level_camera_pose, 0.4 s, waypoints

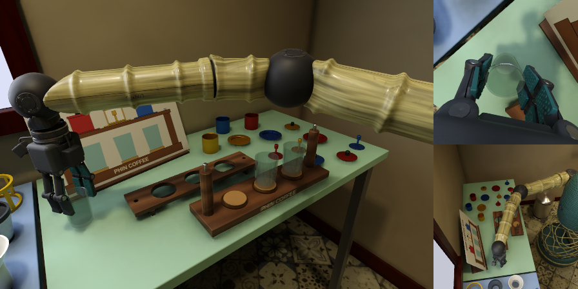R -333 357 466, 1 100 -1, 31 0 95, 54. Camera 433, -2 45 89, 100 3 0
R417589366501600499531500595054

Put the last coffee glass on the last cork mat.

R447566377501600500527500596049
